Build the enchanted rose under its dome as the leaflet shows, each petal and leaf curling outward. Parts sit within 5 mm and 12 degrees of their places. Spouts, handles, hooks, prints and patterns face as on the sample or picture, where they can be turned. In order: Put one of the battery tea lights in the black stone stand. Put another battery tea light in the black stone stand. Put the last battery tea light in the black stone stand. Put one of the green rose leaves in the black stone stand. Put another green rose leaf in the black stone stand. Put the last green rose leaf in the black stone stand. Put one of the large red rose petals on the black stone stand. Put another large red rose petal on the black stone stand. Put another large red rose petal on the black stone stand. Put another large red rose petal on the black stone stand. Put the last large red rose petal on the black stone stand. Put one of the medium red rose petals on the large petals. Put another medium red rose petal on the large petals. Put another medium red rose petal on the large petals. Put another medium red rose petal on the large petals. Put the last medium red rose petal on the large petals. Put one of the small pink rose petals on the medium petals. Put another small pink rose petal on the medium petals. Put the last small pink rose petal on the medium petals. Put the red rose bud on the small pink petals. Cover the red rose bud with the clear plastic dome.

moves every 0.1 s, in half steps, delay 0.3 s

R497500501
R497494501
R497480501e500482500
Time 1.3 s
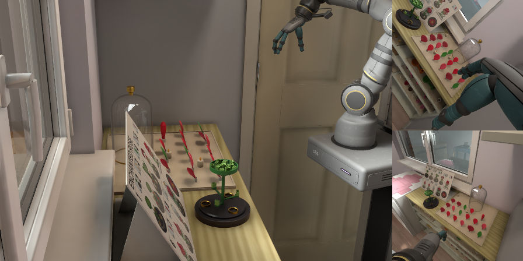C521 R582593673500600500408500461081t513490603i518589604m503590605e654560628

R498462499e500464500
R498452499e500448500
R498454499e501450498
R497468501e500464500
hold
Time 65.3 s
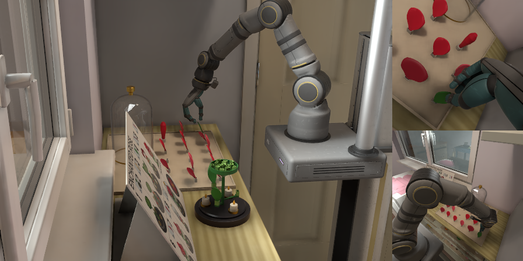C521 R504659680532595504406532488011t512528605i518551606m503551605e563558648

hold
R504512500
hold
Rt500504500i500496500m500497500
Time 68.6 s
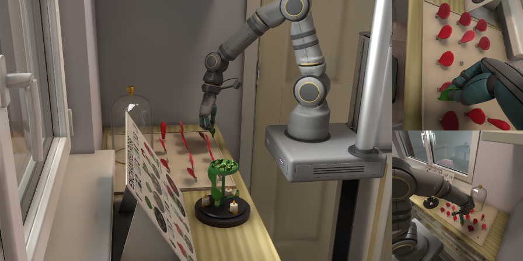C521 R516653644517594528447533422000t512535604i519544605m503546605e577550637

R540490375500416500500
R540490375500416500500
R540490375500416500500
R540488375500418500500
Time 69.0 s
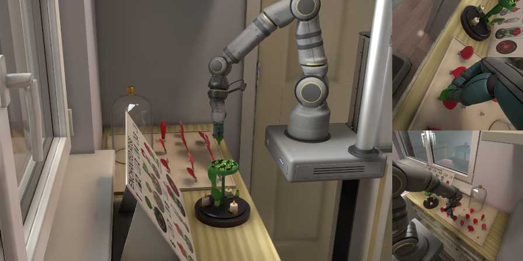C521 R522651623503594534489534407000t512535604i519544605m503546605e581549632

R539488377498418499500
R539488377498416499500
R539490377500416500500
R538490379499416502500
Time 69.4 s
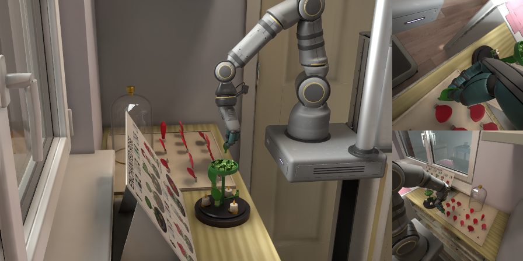C521 R528649603487594532533535412000t512535604i519544605m503546605e582549629

R540490380499416502500
R538490379497416501500
R538488379497416501500
R534490381500418500500
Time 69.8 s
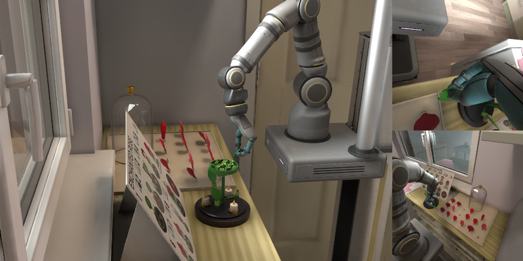C521 R535647580472594521573535441000t512535604i519544605m503546605e576551624

R512498396499428502500t502511496i498492496
R488508414499442502500
R465516445497464501500
R459518471
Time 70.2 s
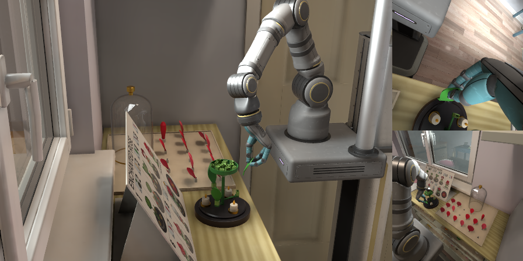C521 R541646562465594508590535475000t512535604i519544605m503546605e569554619

R467512490500494500500
hold
hold
hold
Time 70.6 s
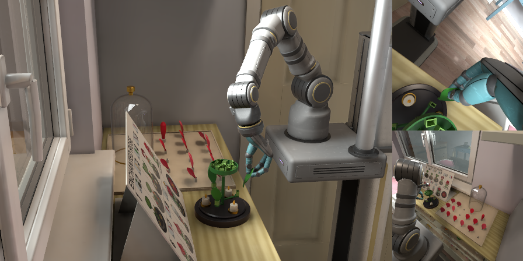C521 R537648550464593498593536499000t512535604i517544605m503546605e560561612

hold
hold
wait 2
R500498504
hold
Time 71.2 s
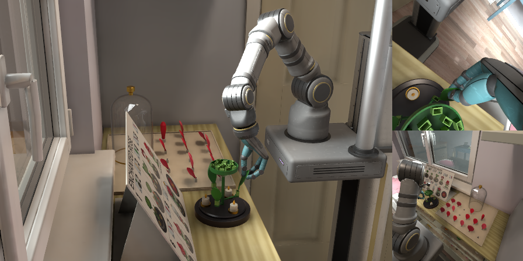C521 R535649550464593498593536500000t512535604i517544605m503546605e558562611

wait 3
R498502503499496502500
R498506503497494501500
R498510503
R498514503500496500500
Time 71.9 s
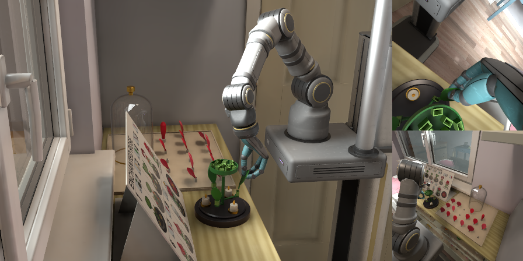C521 R535649550464593498593536500000t512535604i517544605m503546605e558562611

R498514503500498500500
R499514502501498503500
R496510502498500511500
R495508501498500520500
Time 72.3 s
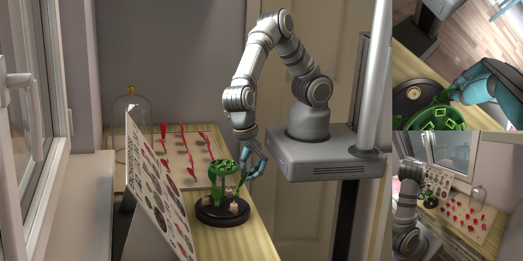C521 R535650550464593496593536502000t512535604i517544605m503546605e558562611

R492506502498500524500
R491508499497500521500
R493512500498500515500
R495516501
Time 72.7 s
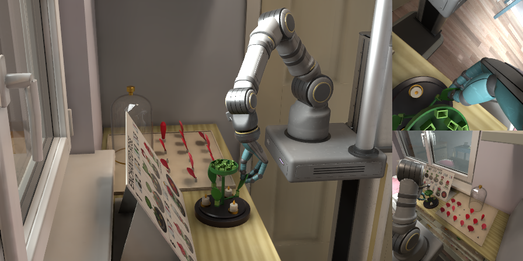C521 R535652550458591496591542502000t512535604i517544605m503546605e559562611

hold
hold
Rt501512496i500494498
R495506501
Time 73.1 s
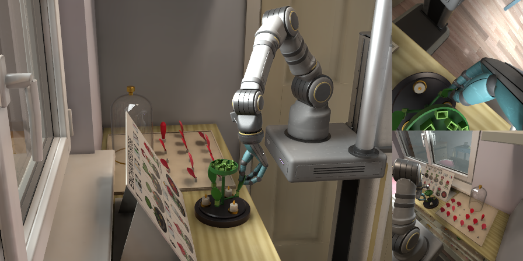C521 R534653550451587495587549502000t512534604i517544605m503545604e561560611

hold
hold
R497504501t501506498i500497499m500499500
R499502502t500500499i499500500m500499500
R499500502t500499500i500501500m500501500
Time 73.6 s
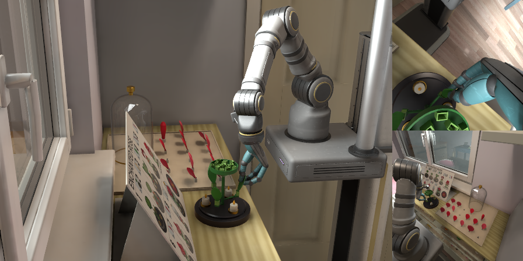C521 R534653550450587495587550502000t512534604i517544605m503545604e561560611

R499498502t500499500i500502500m500502500
Rt500499500i500503500m500503500
R502494501t500499500m500503500
R508480502t500499500m500501500
